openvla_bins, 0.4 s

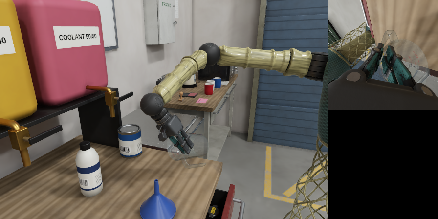R 90 151 919, 59 74 33, -62 14 77, 11. Camera 1496, -3 -94 -33

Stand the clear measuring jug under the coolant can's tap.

102 112 116 122 138 191 0
